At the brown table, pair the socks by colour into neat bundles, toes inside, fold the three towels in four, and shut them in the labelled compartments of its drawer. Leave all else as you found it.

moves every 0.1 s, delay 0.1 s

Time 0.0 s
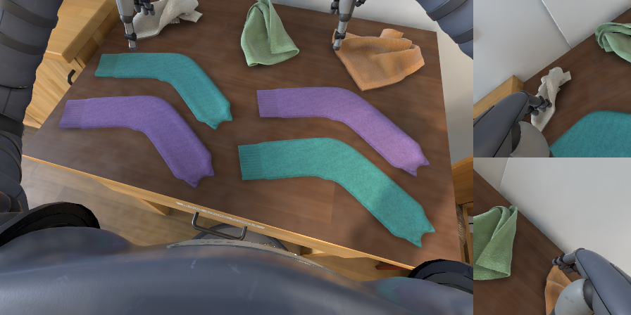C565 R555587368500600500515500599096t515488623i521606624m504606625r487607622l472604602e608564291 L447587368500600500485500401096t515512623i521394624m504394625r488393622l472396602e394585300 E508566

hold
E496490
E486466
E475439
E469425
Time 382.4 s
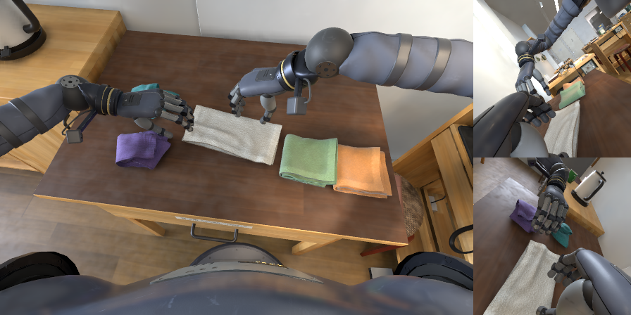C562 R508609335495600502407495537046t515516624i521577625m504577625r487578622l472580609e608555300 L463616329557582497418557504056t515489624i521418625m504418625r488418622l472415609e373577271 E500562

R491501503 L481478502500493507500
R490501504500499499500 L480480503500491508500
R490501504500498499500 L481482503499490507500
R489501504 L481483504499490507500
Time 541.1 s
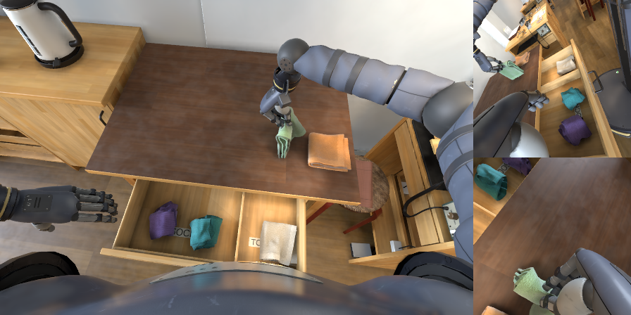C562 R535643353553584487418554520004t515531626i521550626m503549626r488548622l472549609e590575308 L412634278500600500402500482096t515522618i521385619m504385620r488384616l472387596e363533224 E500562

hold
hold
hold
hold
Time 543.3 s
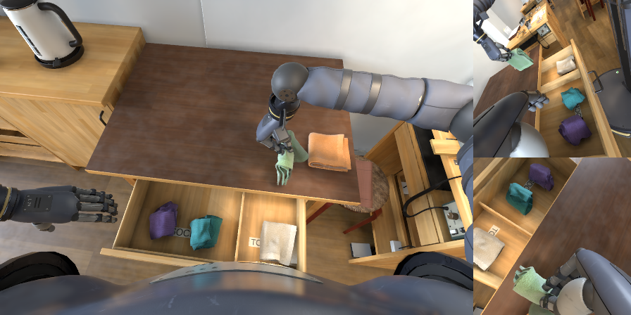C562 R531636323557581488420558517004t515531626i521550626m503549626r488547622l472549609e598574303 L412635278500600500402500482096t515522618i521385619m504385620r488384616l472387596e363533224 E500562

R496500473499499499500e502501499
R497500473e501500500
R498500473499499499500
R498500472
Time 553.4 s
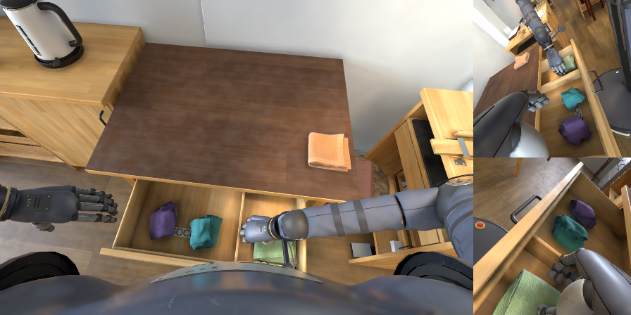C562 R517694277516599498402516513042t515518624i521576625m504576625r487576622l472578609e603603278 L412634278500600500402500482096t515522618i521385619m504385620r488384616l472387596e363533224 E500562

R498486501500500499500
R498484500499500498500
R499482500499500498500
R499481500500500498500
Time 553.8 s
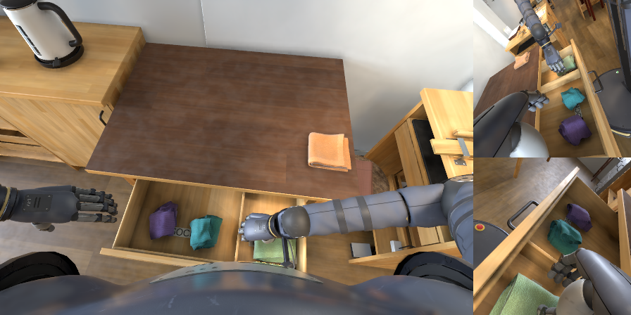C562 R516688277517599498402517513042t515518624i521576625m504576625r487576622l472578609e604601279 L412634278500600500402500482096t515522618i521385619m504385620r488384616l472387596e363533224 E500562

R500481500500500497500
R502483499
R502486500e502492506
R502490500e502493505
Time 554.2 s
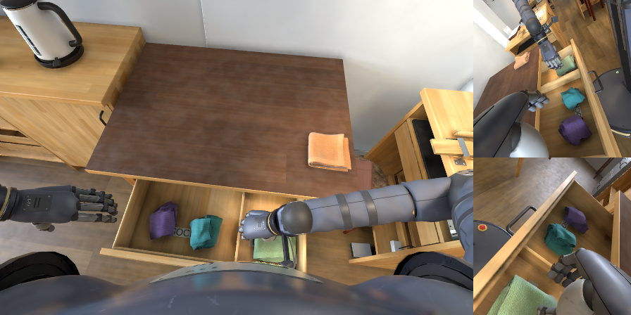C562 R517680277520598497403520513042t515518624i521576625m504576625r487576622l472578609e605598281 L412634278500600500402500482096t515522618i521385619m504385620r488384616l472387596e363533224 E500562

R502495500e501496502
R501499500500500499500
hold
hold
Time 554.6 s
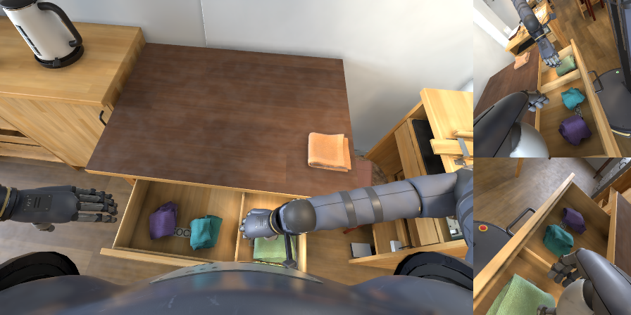C562 R517677277520598497403521513042t515518624i521576625m504576625r487576622l472578609e606596282 L412634278500600500402500482096t515522618i521385619m504385620r488384616l472387596e363533224 E500562

R502492503
R504483506
R508475511
R512471516
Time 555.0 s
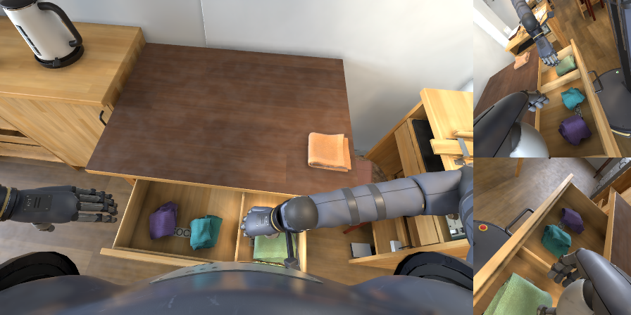C562 R518673278521598497403521513042t515518624i521576625m504576625r487576622l472578609e607594283 L412634278500600500402500482096t515522618i521385619m504385620r488384616l472387596e363533224 E500562

R516475522
R519481527
R521485530500501501500
R522489531
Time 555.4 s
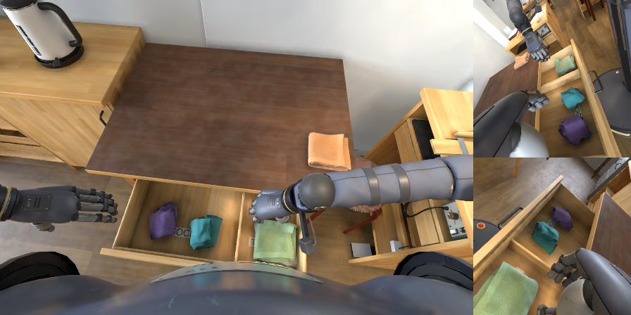C562 R525662287521598498403521513042t515518624i521576625m504576625r487576622l472578609e614583285 L412634278500600500402500482096t515522618i521385619m504385620r488384616l472387596e363533224 E500562

R523492531
R523493531
R523495531500501501500
R524498532
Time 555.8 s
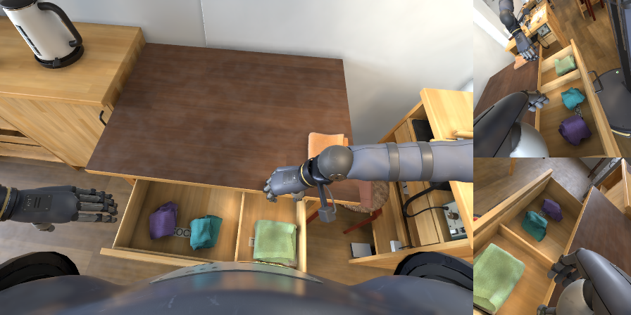C562 R535658301520598497403520514042t515518624i521576625m504576625r487576622l472578609e619573284 L412634278500600500402500482096t515522618i521385619m504385620r488384616l472387596e363533224 E500562

R525500531
R525500530500501500500
R526500529e504489499
R527500529500501500500
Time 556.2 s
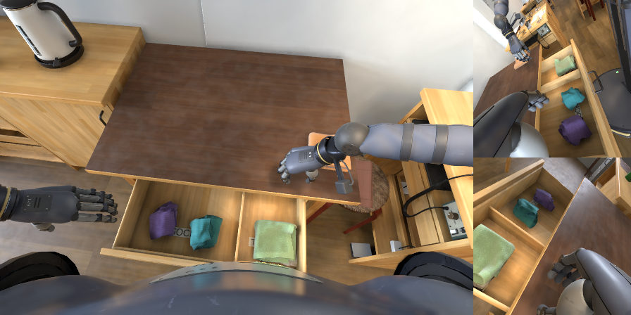C562 R546658315518598497403519515042t515518624i521576625m504576625r487576622l472578609e622568282 L412634278500600500402500482096t515522618i521385619m504385620r488384616l472387596e363533224 E500562

R526500529
R524500530
R520501533
R516503535
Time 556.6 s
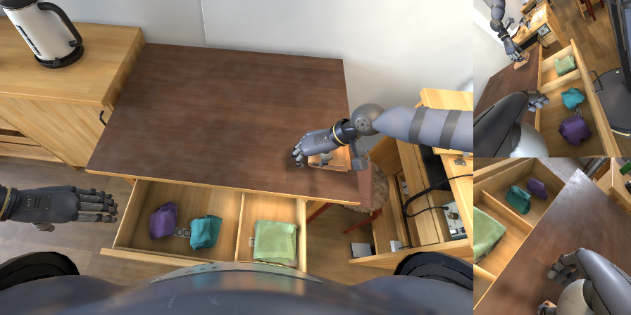C562 R558658328518598497403518516042t515518624i521576625m504576625r487576622l472578609e622566282 L412634278500600500402500482096t515522618i521385619m504385620r488384616l472387596e363533224 E500562

R511507532500501500500
R505510526
R503510519
R502508513
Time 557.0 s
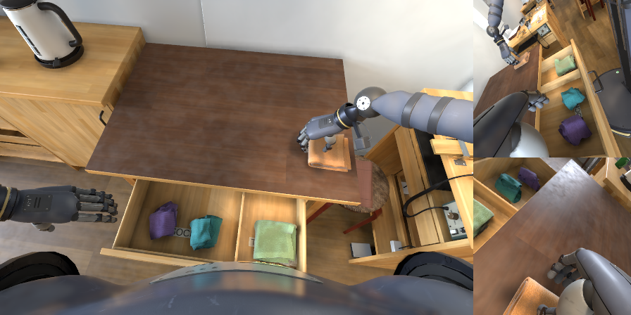C562 R563661342518598496403518517042t515518624i521576625m504576625r487576622l472578609e618569287 L412634278500600500402500482096t515522618i521385619m504385620r488384616l472387596e363533224 E500562

R501504506
hold
R500500500
hold
hold
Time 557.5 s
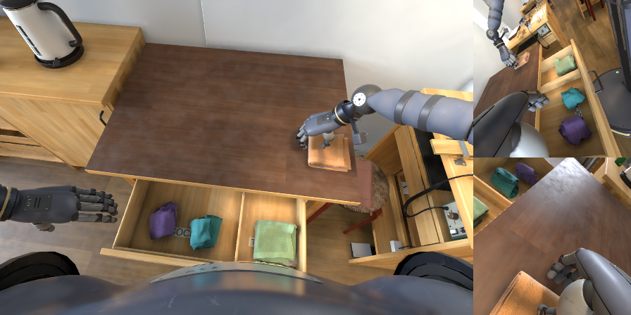C562 R563663346518598496403518517042t515518624i521576625m504576625r487576622l472578609e615571289 L412634278500600500402500482096t515522618i521385619m504385620r488384616l472387596e363533224 E500562

R500502500
R500504500
R500506500e498500502
R501508500
R500509500
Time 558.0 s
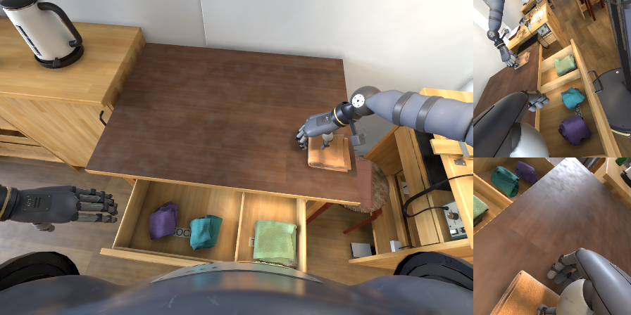C562 R563664346518598496403518517042t515518624i521576625m504576625r487576622l472578609e615572290 L412634278500600500402500482096t515522618i521385619m504385620r488384616l472387596e363533224 E500562

R500509499
R500508500
R500507500
R500505500
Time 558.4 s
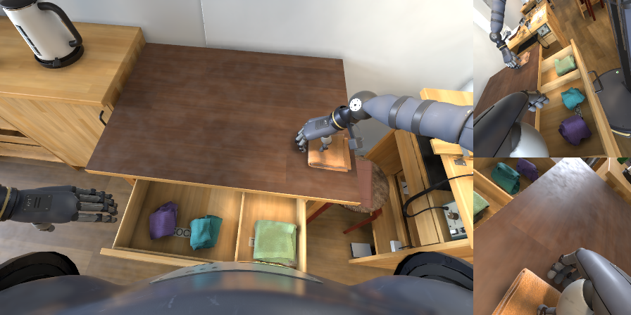C562 R563668346518598496403518517042t515518624i521576625m504576625r487576622l472578609e614574290 L412634278500600500402500482096t515522618i521385619m504385620r488384616l472387596e363533224 E500562

R501503500
hold
R500501500
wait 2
R502500500500500498500t500504500i500497500m500496500r500495500l500496500
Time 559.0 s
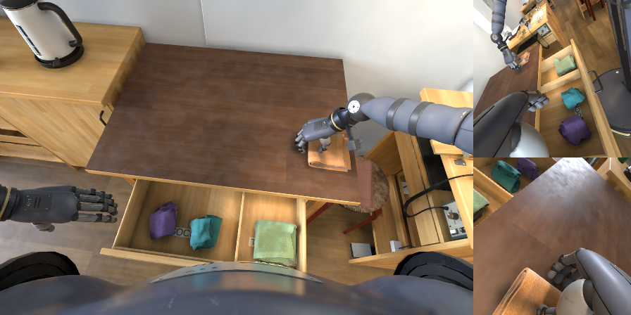C562 R563670346518598496403518517042t515519624i521576625m504576625r487576622l472578609e613575290 L412634278500600500402500482096t515522618i521385619m504385620r488384616l472387596e363533224 E500562

R503500499500500497500i500496500l500495500
R502500499499500497500t500504500i500496500m500495500r500494500l500495500
R502501500499500497500t500504500i500496500m500496500r500494500l500495500
R502501500499499496500t500503500i500496500m500496500r500494500l500495500
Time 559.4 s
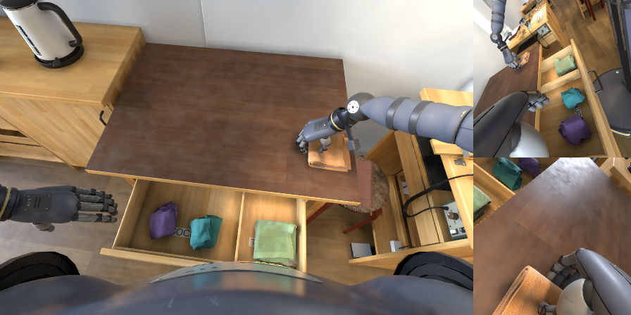C562 R564670345522598496404522517034t515522624i521572625m504571625r487571622l472573609e613574291 L412634278500600500402500482096t515522618i521385619m504385620r488384616l472387596e363533224 E500562

R503500499499499495500t500503500i500496500m500496500r500494500l500495500
R502500500500500495500t500503500i500496500m500496500r500494500l500495500
R501501500500500495500t500503500i500496500m500496500r500494500l500495500
R500501500499500495500t500504500i500496500m500495500r500494500l500495500
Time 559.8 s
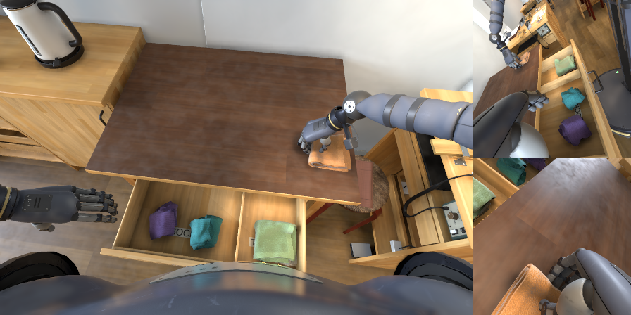C562 R566670345529596495406529516025t515526624i521567625m504566625r487563622l472567609e612573293 L412634278500600500402500482096t515522618i521385619m504385620r488384616l472387596e363533224 E500562

R500502500499500495500t500504500i500495500m500495500r500494499l500494500
R500502500499500494500t500505500i500495500m500495500r500494499l500494500
R499502500498500493500t500506500i500495500m500495500r500494500l501494500e491495510
R500503500498500492500t500507500i500494500m500495500r500495500l501494500
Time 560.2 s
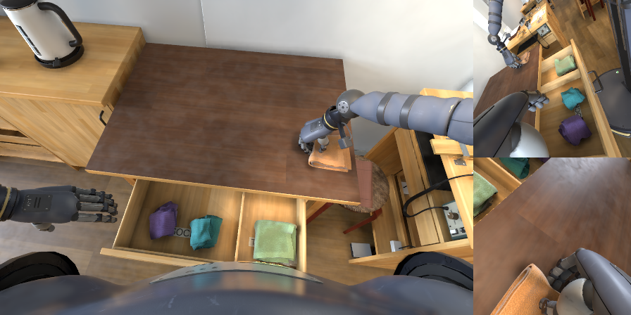C562 R566670345538592493409538515017t515529625i521562626m504560625r487555621l472558609e608571297 L412634278500600500402500482096t515522618i521385619m504385620r488384616l472387596e363533224 E500562

R500503500499500492500t500508499i500495500m500495500r500495500l500494500
R501502500499500495500t500509499i500494500m500495500r500494500l500495500
R501502499t500504499i500494500m500494500l500495500
Ri500493500m500494500
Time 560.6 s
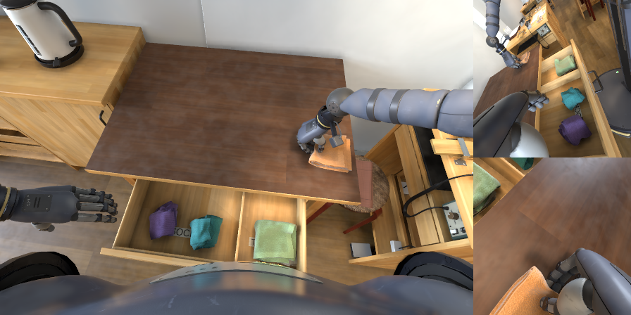C562 R566670345546589492413547515010t515531626i521557626m504555626r487550622l472552609e606570299 L412634278500600500402500482096t515522618i521385619m504385620r488384616l472387596e363533224 E500562

Ri500492498m500493499
Rt501513497m500497498
R501501500t503528492i499489496m500495497
Rt505540484i498485493m501492495
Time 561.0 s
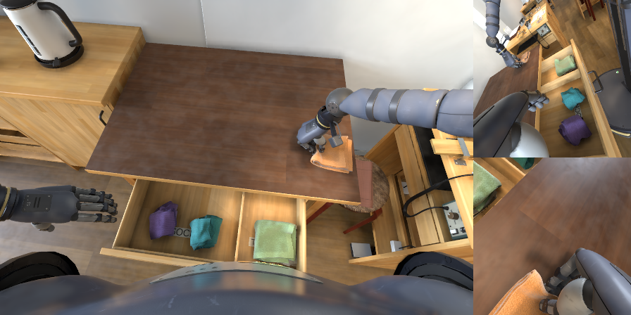C562 R566670345546588492413547515008t514527626i521549625m504550626r487547622l472549609e606570299 L412634278500600500402500482096t515522618i521385619m504385620r488384616l472387596e363533224 E500562

Rt505543481i498483491m501490494
Rt505542481i497481491
hold
hold
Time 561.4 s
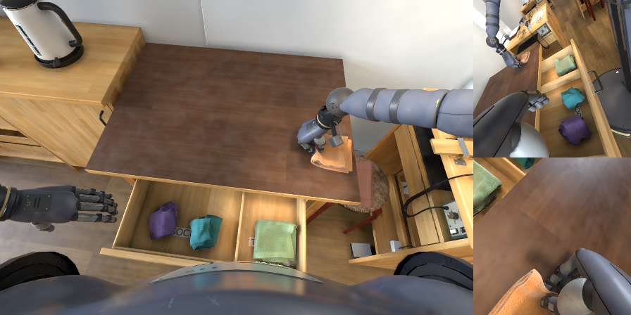C562 R566670345546588492413547515004t514532625i522551626m505551625r487547622l472549609e606570300 L412634278500600500402500482096t515522618i521385619m504385620r488384616l472387596e363533224 E500562

R499498500500500500500m500489495
R500494500
R500490500500500499500
R499486500500500498500t505541481i497479490
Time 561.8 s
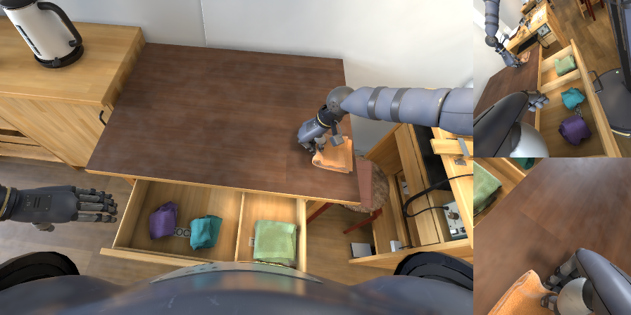C562 R566668345547588492413548514003t514532625i522551626m502550626r487547622l472549609e606569299 L412634278500600500402500482096t515522618i521385619m504385620r488384616l472387596e363533224 E500562

R499485500500500498500
R500484501
R499484500499500498500
R500484500
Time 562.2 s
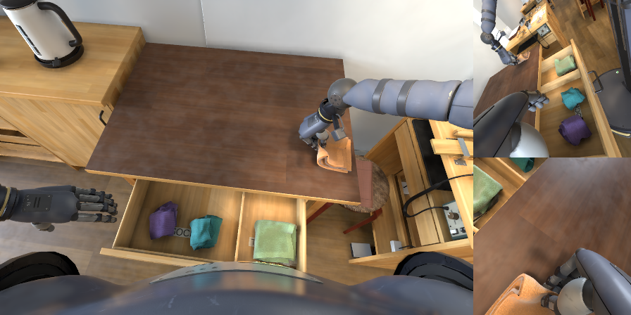C562 R566662345549587492414550514003t514533625i521551626m502550626r487547622l472549609e607566299 L412634278500600500402500482096t515522618i521385619m504385620r488384616l472387596e363533224 E500562

R500485500500500498500e501488502
R500485500500501498500
R498485500499500498500
R499485500499500498500
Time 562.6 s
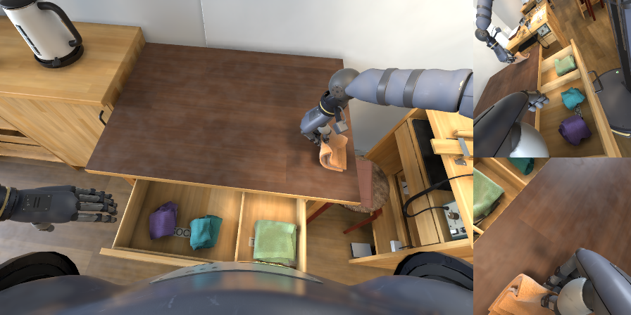C562 R566654345552585491416553514003t514532625i521551626m502550626r487547622l472549609e608560300 L412634278500600500402500482096t515522618i521385619m504385620r488384616l472387596e363533224 E500562

R499485500500500498500
R499485501500500498500
R498485501499500498500
R497485500499500498500
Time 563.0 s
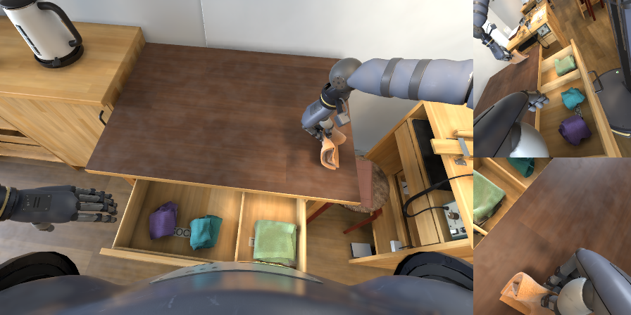C562 R565648345554584491418555514003t514532625i521551626m502550626r487547622l472549609e608557300 L412634278500600500402500482096t515522618i521385619m504385620r488384616l472387596e363533224 E500562

R498486500500500498500
R499488500
R499491500500500499500
R499494500
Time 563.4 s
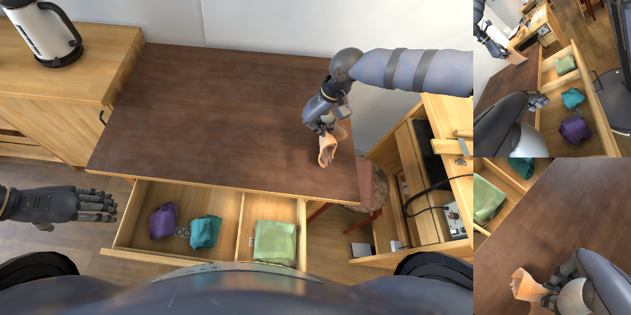C562 R565642345556582490419557514003t514532625i521551626m502550626r487547622l472549609e609554300 L412634278500600500402500482096t515522618i521385619m504385620r488384616l472387596e363533224 E500562

hold
hold
hold
hold
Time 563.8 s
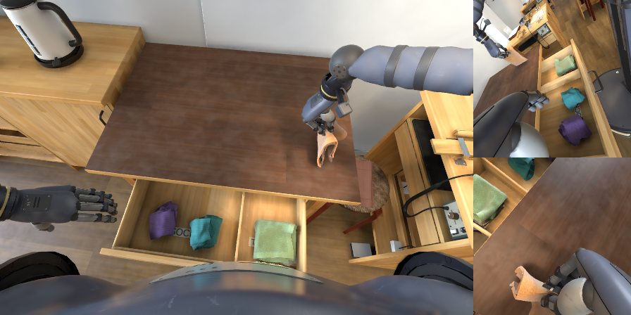C562 R564641345556582490419557514003t514532625i521551626m502550626r487547622l472549609e609554300 L412634278500600500402500482096t515522618i521385619m504385620r488384616l472387596e363533224 E500562

hold
hold
hold
hold
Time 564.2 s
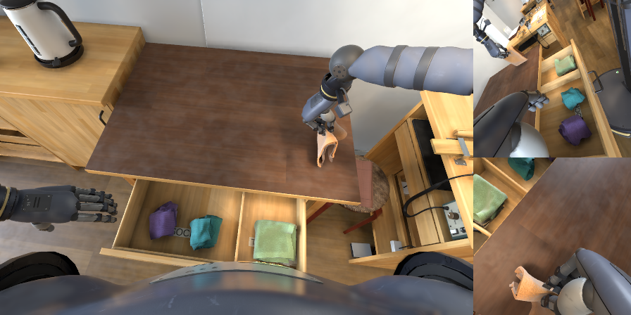C562 R564641345556582490419557513003t514532625i521551626m502550626r487547622l472549609e609554300 L412634278500600500402500482096t515522618i521385619m504385620r488384616l472387596e363533224 E500562

hold
hold
hold
hold
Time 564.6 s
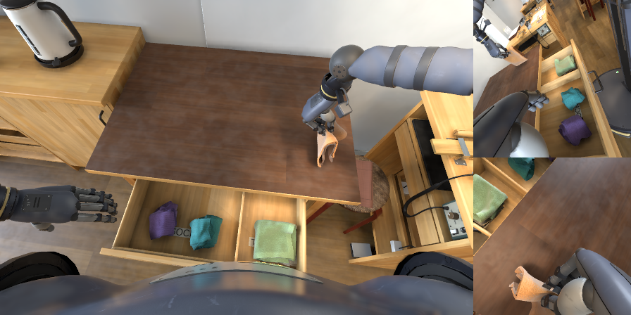C562 R564641345556582490419557513003t514532625i521551626m502550626r487547622l472549609e609554300 L412634278500600500402500482096t515522618i521385619m504385620r488384616l472387596e363533224 E500562

hold
hold
hold
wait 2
R499497495500500499500
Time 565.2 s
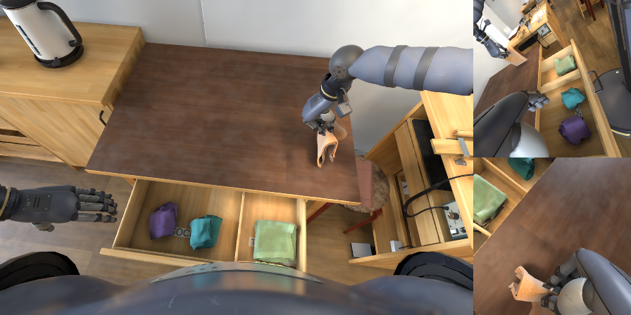C562 R564641345556582490419557513003t514532625i521551626m502550626r487547622l472549609e609554300 L412634278500600500402500482096t515522618i521385619m504385620r488384616l472387596e363533224 E500562

R498494489
R497490482500500498500e505491496
R496488478e506489495 Le500498503
R495490475499500498500
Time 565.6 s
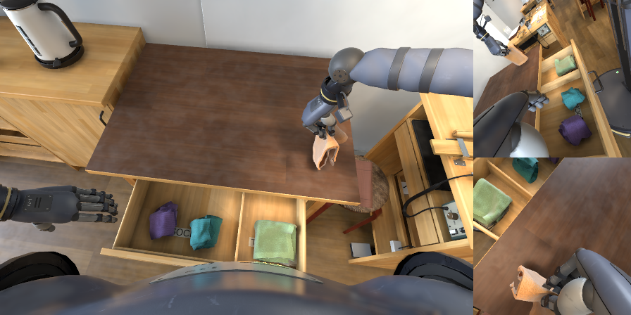C562 R563639340558581491420559513003t514532625i521551626m502550626r487547622l472549609e610553299 L412635278500600500402500482096t515522618i521385619m504385620r488384616l472387596e363534224 E500562

R494493474499499498500
R493496475
R492499474499500499500
R490500474m503489495
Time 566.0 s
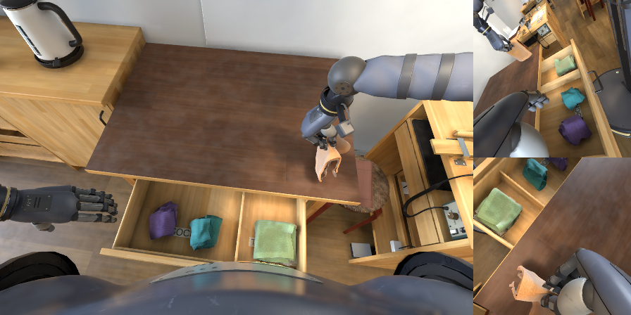C562 R560636328559580491421560512003t514532625i521551626m502550626r487547622l472549609e613550296 L412634278500600500402500482096t515522618i521385619m504385620r488384616l472387596e363533225 E500562

R489500475500500499500
R488500476500499499500e497498503
R488500476
R487500477499500499500
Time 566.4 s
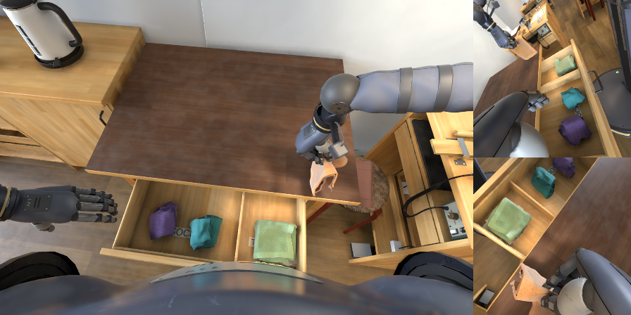C562 R555635317560579491422561511003t514532626i521551626m502550626r487547622l472549609e613550296 L412634278500600500402500482096t515522618i521385619m504385620r488384616l472387596e363533225 E500562

R487501476
R487500476500500499500
R487500476500499499500
R488501475
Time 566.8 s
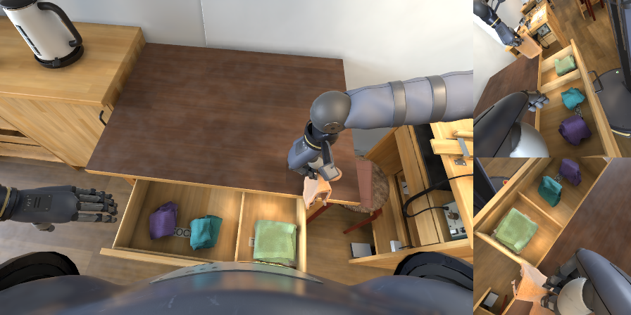C562 R549636307561578491422562511003t514532626i521551626m502550626r487547622l472549609e611551298 L412634278500600500402500482096t515522618i521385619m504385620r488384616l472387596e363533225 E500562

R490501475
R492500475e493502505
R493501474500500499500 Le500502498
R494503474
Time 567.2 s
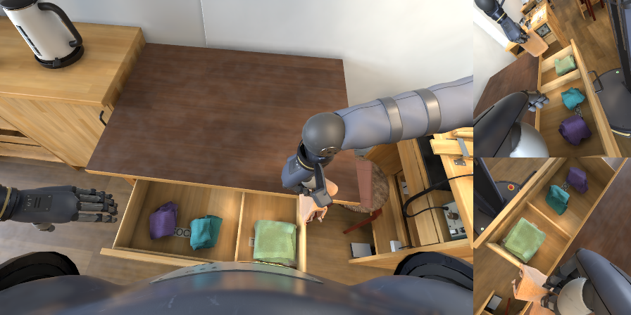C562 R545636295562578491423563510003t514532626i521551626m502550626r487547622l472549609e608553301 L412635278500600500402500482096t515522618i521385619m504385620r488384616l472387596e363533225 E500562

R495506474
R496509475500500499500
R497512476
R498514478499500499500
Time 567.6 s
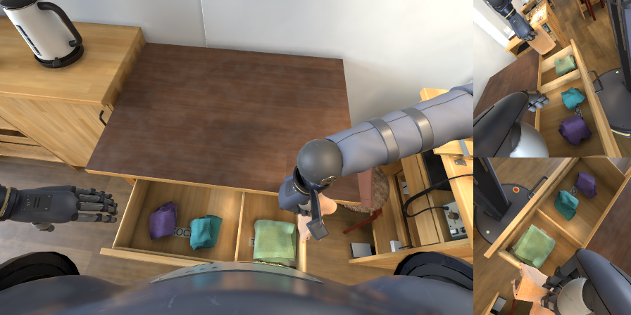C562 R543639284563577492423564510003t514532626i521551626m502550626r487547622l472549609e605557303 L412634278500600500402500482096t515522618i521385619m504385620r488384616l472387596e363533224 E500562

R498517479
R498520482
R498522487e491518501
R499522492e492514501
